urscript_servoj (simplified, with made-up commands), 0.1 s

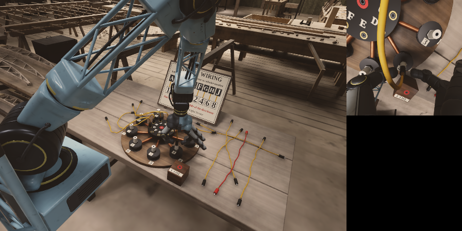R joints 49 44 36 124 124 -30 -84, 558 -168 957, 1 0 -100, 43 -90 1, 28, tips 0 -27 157, 30 125 157, 0 25 160, -30 124 157. Torso joints 644. Base. Camera -123 -454 1621, 75 35 -56, 46 -88 6
servoj([0.8559, 0.7643, 0.6350, 2.1677, 2.1651, -0.5196, -1.4712])
rq_move(208)
set_thumb([0.000, -0.027, 0.157])
set_index([0.030, 0.125, 0.157])
set_middle([0.000, 0.025, 0.160])
set_ring([-0.030, 0.124, 0.157])
set_torso([0.644])
set_base([0.000, 0.000, 0.0000])

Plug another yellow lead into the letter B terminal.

servoj([0.8542, 0.7634, 0.6342, 2.1693, 2.1639, -0.5183, -1.4689])
rq_move(209)
set_thumb([0.000, -0.026, 0.158])
set_middle([0.000, 0.024, 0.160])
